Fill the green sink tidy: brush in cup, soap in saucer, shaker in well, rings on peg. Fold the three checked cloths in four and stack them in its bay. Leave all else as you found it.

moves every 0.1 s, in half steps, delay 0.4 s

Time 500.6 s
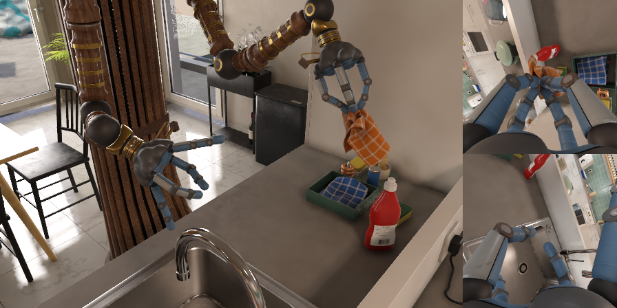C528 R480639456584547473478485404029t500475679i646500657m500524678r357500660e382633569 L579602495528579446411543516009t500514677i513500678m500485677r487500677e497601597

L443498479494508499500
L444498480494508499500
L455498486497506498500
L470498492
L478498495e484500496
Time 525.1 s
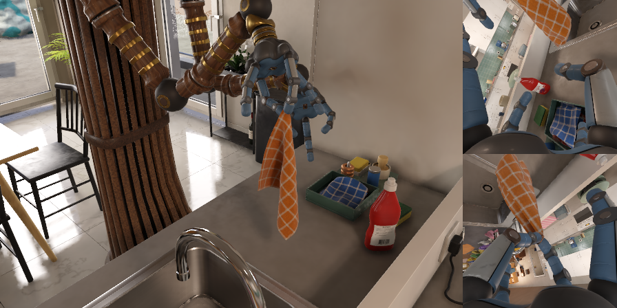C528 R534592467520573435553436444000t500491675i615500677m501507674r384500677e453610552 L560631519503530405401513501066t500549679i646500658m500464679r354500657e475630646

L498500503500500500500t500498499i499500500m500506498r501500501
Lt500494496i497500503m500514494r505500505
Lt500499500i500500499m500499500r499500500
L499498502t500492498i498500502m500506497r502500502
L497498501t500487495i493500505m500512493r504500503
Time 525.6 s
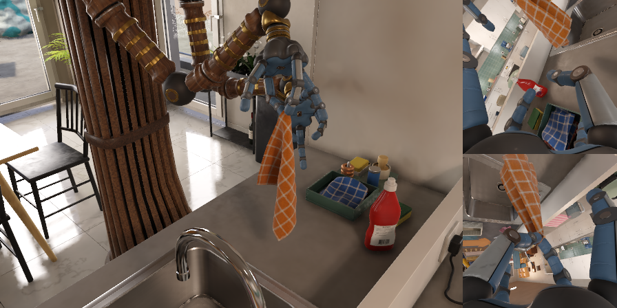C528 R534592467506575434551441437000t500491675i615500677m501507674r384500677e459606551 L557635519504524403400508498034t500528679i646500658m500475679r354500657e472631651

L497498498t500483491i492500506m500521487r508500506
Lt500505503i503500497m500493504r496500496
L499498502t500510506m500483509r494500495
Lt500511507i507500495
Li503500498r496500497
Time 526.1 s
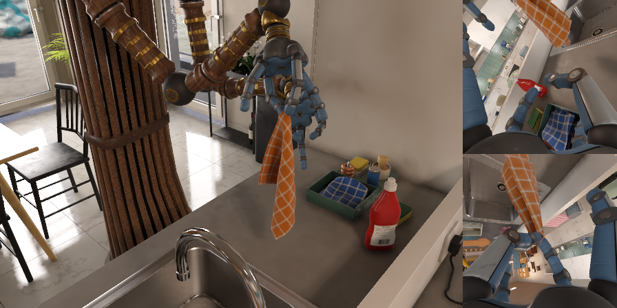C528 R534592467506575434551441437000t500491675i615500677m501507674r384500677e459606551 L557635519504524403400508498009t500517674i640500662m500489672r360500663e472631651

Lr495500496
Lt500499499r495500496
Lt500500499r496500496
Li501500499
hold
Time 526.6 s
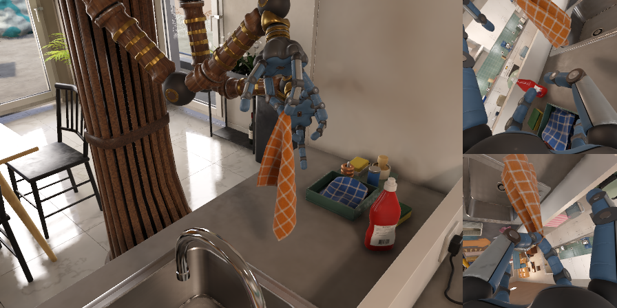C528 R534592467506575434551441437000t500491675i615500677m501507674r384500677e459606551 L557635519504524403400508498029t500525679i646500657m500476678r359500662e472631651

Lt500500501
hold
Li502500498
hold
hold
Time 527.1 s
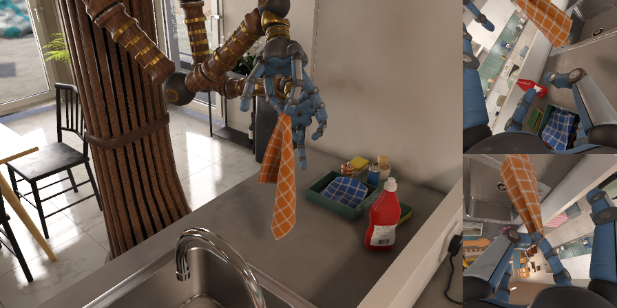C528 R534592467506575434551441437000t500491675i615500677m501507674r384500677e459606551 L557635519504524403400508498029t500525678i645500659m500476678r354500657e472631651

hold
hold
hold
hold
hold
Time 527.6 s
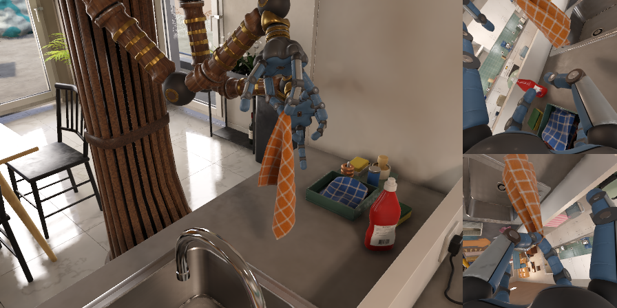C528 R534592467506575434551441437000t500491675i615500677m501507674r384500677e459606551 L557635519504524403400508498029t500525679i644500659m500476678r354500657e472631651

hold
hold
hold
hold
hold
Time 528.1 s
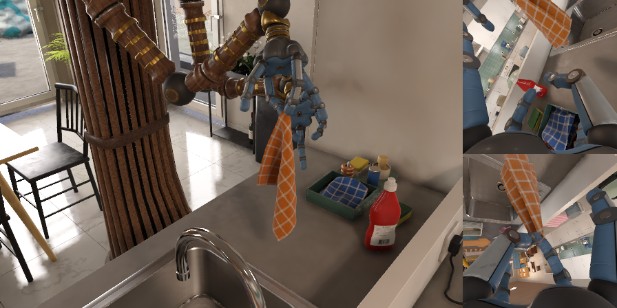C528 R534592467506575434551441437000t500491675i615500677m501507674r384500677e459606551 L557635519504524403400508498029t500525679i644500659m500476678r354500657e472631651

hold
hold
hold
hold
hold
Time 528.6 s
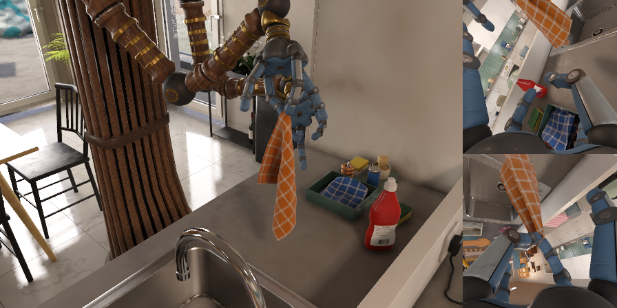C528 R534592467506575434551441437000t500491675i615500677m501507674r384500677e459606551 L557635519504524403400508498029t500525679i644500659m500476678r354500657e472631651

hold
R505498507500506500500 L488502498502492501500
R512498511500510500500 L476502494504484505500
R514496512499510502500 L472500493504480505500
R512496511500510500500 L472502493503480502500
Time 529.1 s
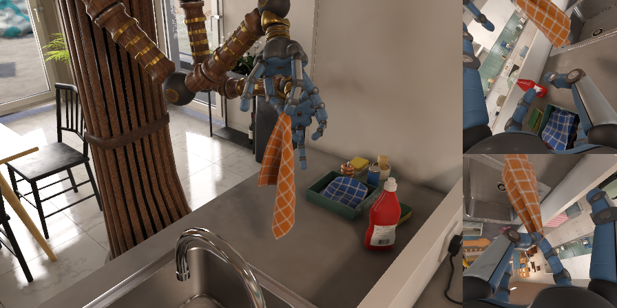C528 R534592467506575434551441437000t500491675i615500677m501507674r384500677e459606551 L557635519504524403400508498029t500525679i644500659m500476678r354500657e472631651

R513496510500510500500 L472502493503480502500
R515498511500510500500 L472502493505480503500
R514498512500510500500 L474504493505480503500
R514498512500510500500 L473502492504480505500
R515498511500508500500 L473502492504480505500
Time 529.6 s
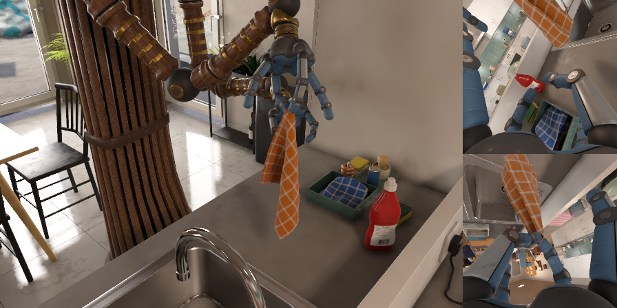C528 R538592469499575434545441433000t500491675i615500677m501507674r384500677e464602552 L551636516520529406402505481029t500524679i644500659m500476678r354500657e468632659

R512496511500508500500 L474504493503480502500
R512496511500510500500e522480510 L478504490500480500500
R513498510500510500500e523478515 L479504488497482498500
R515498511498510499500e523478515 L482504488495484497500
R514496512498510499500e522478514 L482504488494482499500
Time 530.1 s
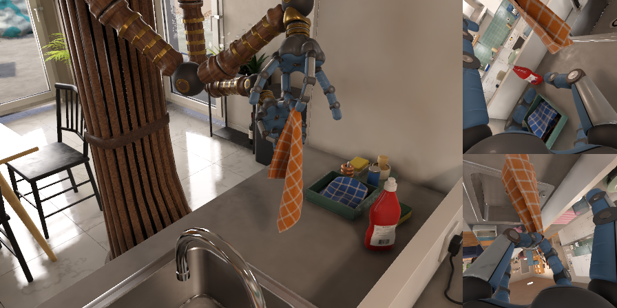C528 R542592471494575434539441429000t500491675i615500677m501507675r384500677e467598553 L545638514534534412406503465029t500524679i644500659m500476678r354500657e466633663

R512496511500510500500e522476514 L481506489496482500500
R512496511500510500500e524474514 L479506488495484497500
R512498511500510500500e523476513 L480504487495484497500
R515496511500510500500e523474513 L483504486495482497500
R513496510500510500500e521472512 L483504486495482497500
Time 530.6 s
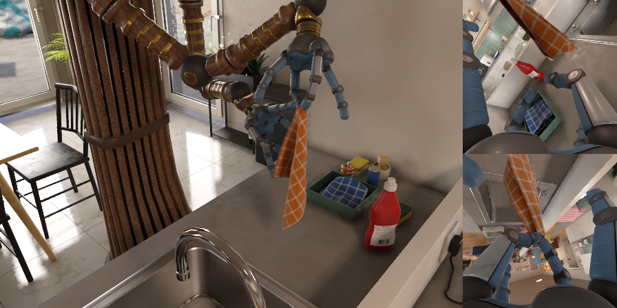C528 R546591474486575435531441425000t500491675i615500677m501507675r384500677e474592557 L540639510550530419415502448029t500524679i644500659m500476678r354500657e464633663

R514496512501508498500e521472512 L482506488496482500500
R514498512501510498500e521472512 L482506488496482500500
R512496511498510499500e520472509 L484504488495484497500
R507496508e511484504 L490500494497490498500
hold
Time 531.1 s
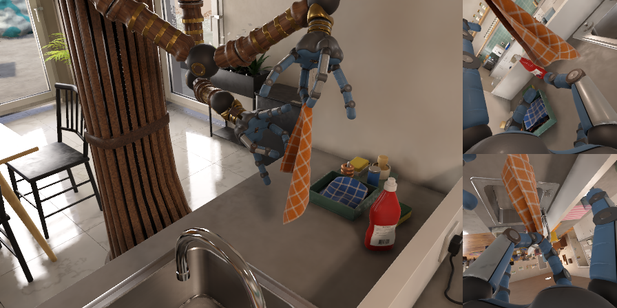C528 R549591476480575437524441423000t500491675i615500677m501507675r384500677e479586561 L536641507562525426423501436029t500524679i644500659m500476678r354500657e464633660

hold
hold
hold
hold
R499500502
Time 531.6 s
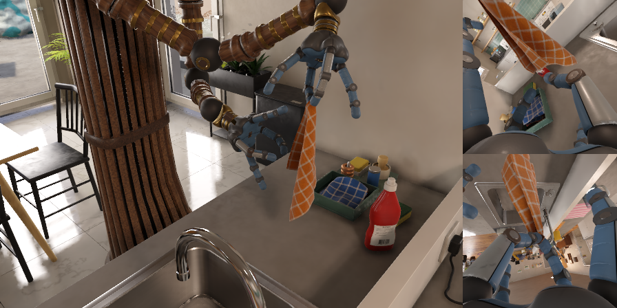C528 R552591478478575438520441422000t500491675i615500677m501507675r384500677e482582563 L534641505569523431430499429029t500524679i644500659m500476678r354500657e463632655

R497500501
hold
hold
hold
hold
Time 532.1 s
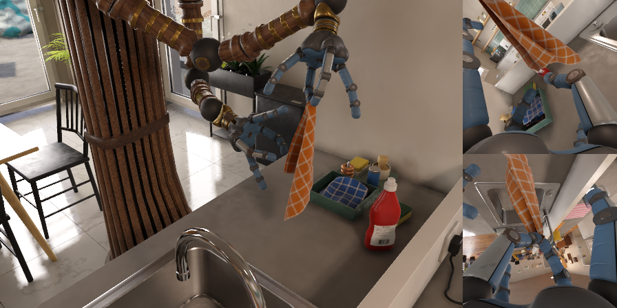C528 R552591478478575437520441422000t500491675i615500677m501507675r384500677e482582563 L534641505569523431430500429029t500524679i644500659m500476678r354500657e463632655

hold
hold
hold
hold
hold
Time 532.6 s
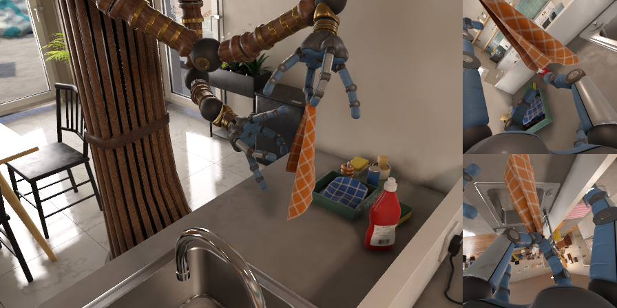C528 R552591477478575437520441422000t500491675i615500677m501507675r384500677e482582563 L534641505569523431429500429029t500524679i644500659m500476678r354500657e463632655

hold
hold
hold
hold
hold
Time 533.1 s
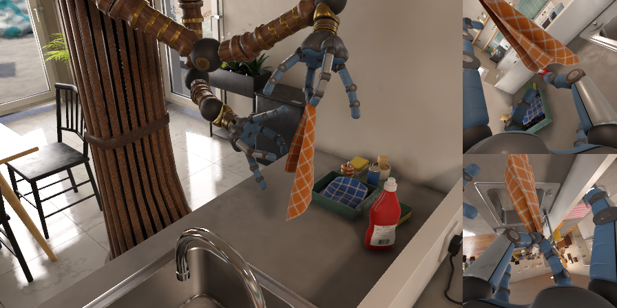C528 R552591477478575437520441422000t500491675i615500677m501507675r384500677e482582563 L534641505569523431429500429029t500524679i644500659m500476678r354500657e463632655

hold
hold
hold
hold
hold
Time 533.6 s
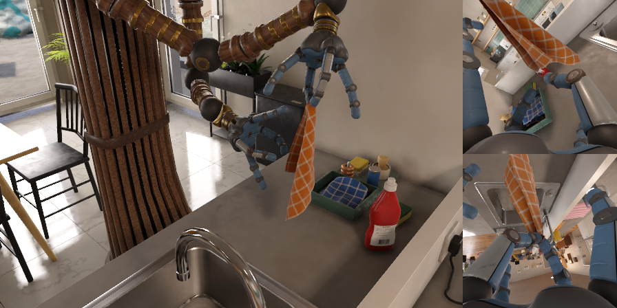C528 R552591477478575437520441422000t500491675i615500677m501507675r384500677e482582563 L534641505569523431429500429029t500524679i644500659m500476678r354500657e463632655

hold
hold
hold
hold
hold
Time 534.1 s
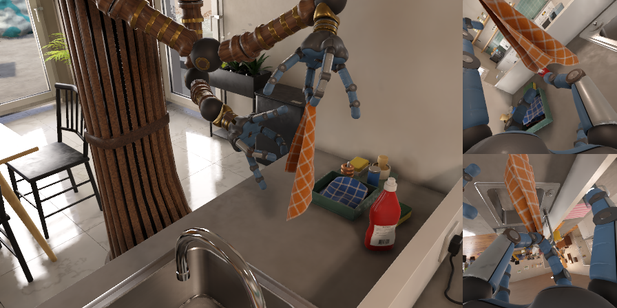C528 R552591477478575437520441422000t500491675i615500677m501507675r384500677e482582563 L534641505569523431429500429029t500524679i644500659m500476678r354500657e463632655

L513498501500506500500t500498499i502500498m500501500
L529496498500512500500t500494497i501500499m500507497r502500502
L533496498500516500500t500497500i502500498m500501501r500500501
L533496498500516500500t500498499m500504498
L533494498498516499500t500492496i499500500m500513494r505500504
L533494498498514499500t500499500i503500497m500502500r501500500
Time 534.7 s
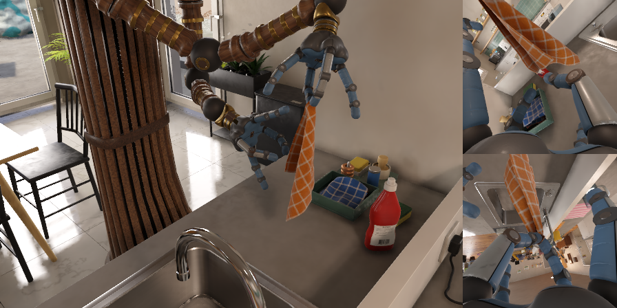C528 R551591477478575438520441422000t500491675i615500677m501507675r384500677e482582563 L536641504567523429427500431028t500523679i644500660m500476678r354500657e463632655

L523498492500510500500t500494497i501500499m500508496r501500501
L515502485t500505503i506500495m500493504r494500495
L512504484i503500497
L512504484t500505503i505500496
L512504482i503500497
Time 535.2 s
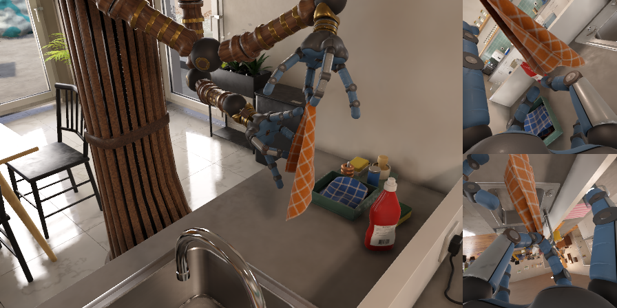C528 R552591478478575437520441422000t500491675i615500677m501507675r384500677e482582563 L545640502557522421419500442012t500517676i640500663m500485676r360500663e465632655

L512504484
hold
L500498500
R498498503
hold
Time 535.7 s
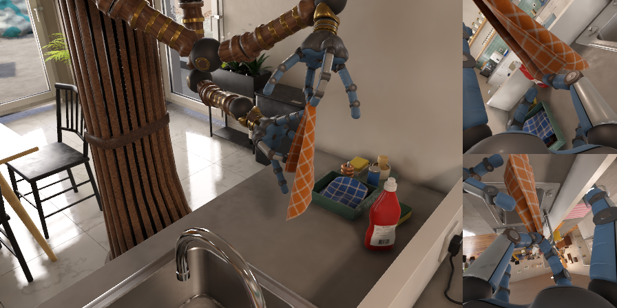C528 R552591477478575437520441422000t500491675i615500677m501507675r384500677e482582563 L549642496556523420418500443022t500521679i645500658m500480678r354500658e467631648

hold
L502500497
L508502490
L510504490
L510502490
L510502490
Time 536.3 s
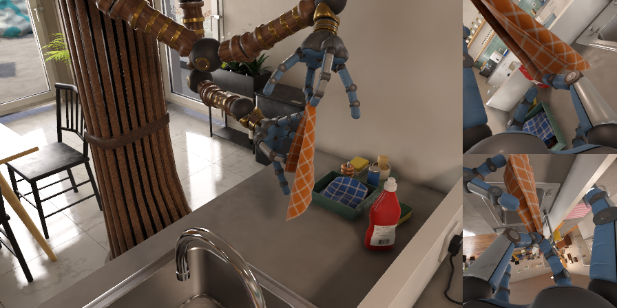C528 R552591478478575437520441422000t500491675i615500677m501507675r384500677e482582563 L549642496556523420418500443022t500521679i646500657m500479678r354500658e467631648

L509502491
hold
hold
hold
hold
